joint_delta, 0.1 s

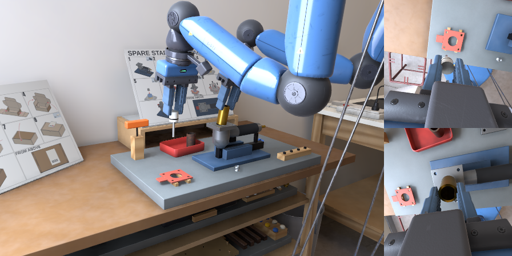R joints -42 11 102 -8 -96 42, 455 80 216, 30 9 -95, -2 -100 -10, 31. L joints 18 -6 127 4 -110 -17, 401 303 238, 20 -1 -98, -2 -100 0, 23. Torso joints 845. Base. Camera -310 746 419, 79 -56 -27, -57 -82 2

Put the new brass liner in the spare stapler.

R499500496499499501470 L500500500500500500477 B500500500
